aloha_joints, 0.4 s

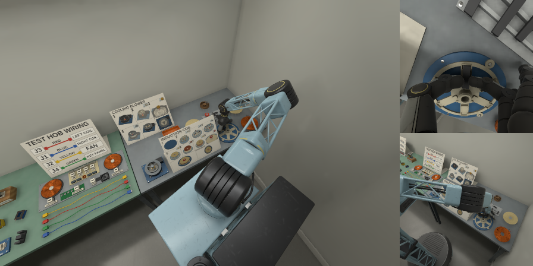R joints 82 87 43 87 96 -44 -106, 479 -541 23, -2 -3 -100, 30 -95 2, 8, tips 0 -17 158, 30 114 165, 0 14 160, -30 114 165. Torso joints 852. Base. Camera -6 155 1132, 43 -38 -82, -67 -75 0
[1.424, 1.511, 0.751, 1.514, 1.677, -0.776, -1.845, 0.05, 0.000, -0.017, 0.158, 0.030, 0.114, 0.165, 0.000, 0.014, 0.160, -0.030, 0.114, 0.165, 0.852, 0.000, 0.000, 0.000]

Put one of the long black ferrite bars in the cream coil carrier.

[1.424, 1.513, 0.749, 1.514, 1.675, -0.774, -1.843, 0.06, 0.000, -0.018, 0.158, 0.030, 0.115, 0.165, 0.000, 0.015, 0.160, -0.030, 0.115, 0.166, 0.852, 0.000, 0.000, 0.000]
